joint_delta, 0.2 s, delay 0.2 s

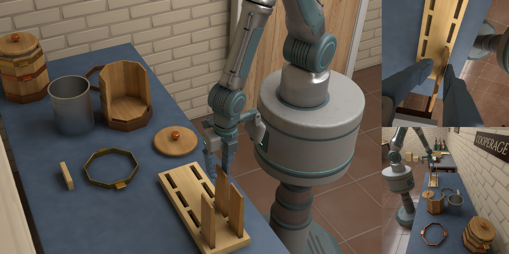R joints -39 25 130 0 25 -67, 345 257 193, 0 0 -100, -96 -28 0, 27. Torso joints 266. Base. Camera 607 1327 1247, -12 -77 -63, -99 16 -1

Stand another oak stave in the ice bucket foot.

R501517500500481499500 B500500500
